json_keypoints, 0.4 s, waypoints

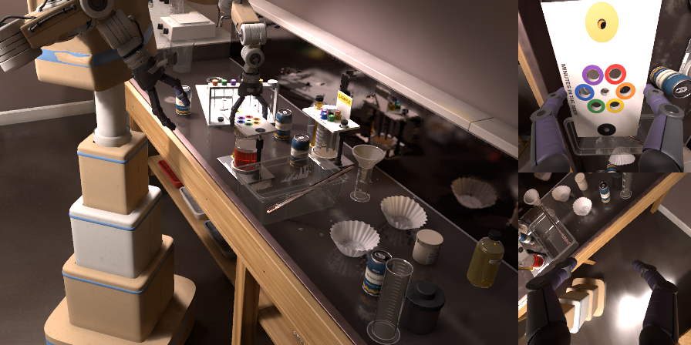R 415 -420 487, 54 17 -82, 3 -98 -18, 84, tips 0 -51 146, 0 50 146. L 433 191 207, 0 0 -100, 72 69 0, 113, tips 0 66 146, 0 -64 147. Base. Camera 885 -1581 1059, -19 84 -50, 96 26 7
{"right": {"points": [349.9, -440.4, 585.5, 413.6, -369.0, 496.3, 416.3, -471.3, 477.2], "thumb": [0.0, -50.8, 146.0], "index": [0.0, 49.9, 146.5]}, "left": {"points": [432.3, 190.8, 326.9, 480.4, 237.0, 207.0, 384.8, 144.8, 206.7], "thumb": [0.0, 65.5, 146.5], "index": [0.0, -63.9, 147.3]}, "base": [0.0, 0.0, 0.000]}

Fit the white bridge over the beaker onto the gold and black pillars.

{"right": {"points": [349.9, -440.2, 585.5, 413.7, -369.1, 496.1, 416.4, -471.8, 477.3], "index": [0.0, 50.1, 146.5]}, "left": {"points": [431.5, 192.9, 326.9, 474.5, 233.7, 207.1, 389.6, 152.0, 206.7], "thumb": [0.0, 26.6, 146.7], "index": [0.0, -7.7, 142.4]}, "base": [0.3, -0.1, -0.001]}
